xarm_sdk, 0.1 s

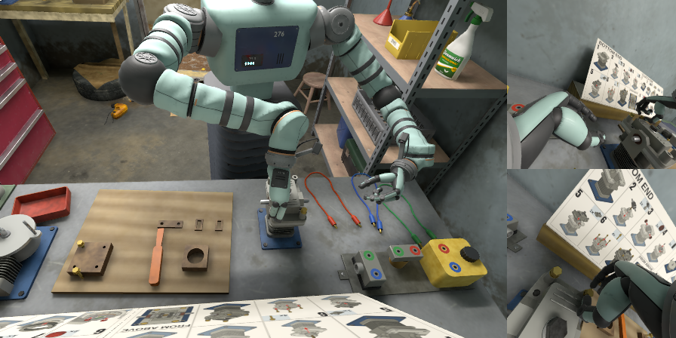R 545 -104 158, -1 0 -100, 90 -43 -1, 8, tips 15 25 90, 15 55 91, 6 36 62. L 542 137 156, -20 -95 -26, -98 21 0, 12, tips 13 -22 104, 13 -56 105, 5 -37 62. Base. Camera 871 -292 678, -65 24 -72, 29 96 6
right.set_servo_cartesian([545.1, -104.1, 158.1, -179.5, 0.5, 64.5])
right.set_gripper_position(86)
right.move_thumb(15.1, 24.9, 90.2)
right.move_index(15.0, 54.9, 91.3)
right.move_middle(5.6, 36.3, 61.7)
left.set_servo_cartesian([541.8, 136.6, 156.2, 179.8, -75.2, -101.8])
left.set_gripper_position(122)
left.move_thumb(12.7, -22.3, 104.2)
left.move_index(12.9, -56.4, 105.3)
left.move_middle(5.5, -36.6, 62.4)
base.move(0.0, 0.0, 0.0)

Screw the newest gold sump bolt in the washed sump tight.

right.set_servo_cartesian([546.5, -105.4, 158.1, -179.6, 0.0, 92.6])
right.move_thumb(14.1, 24.1, 90.1)
right.move_index(14.1, 53.8, 91.3)
right.move_middle(5.7, 36.3, 62.2)
left.set_servo_cartesian([541.6, 135.3, 156.5, 179.8, -75.1, -101.8])
left.set_gripper_position(125)
left.move_thumb(12.9, -22.4, 104.4)
left.move_index(12.5, -56.0, 105.1)
left.move_middle(5.4, -36.6, 62.6)
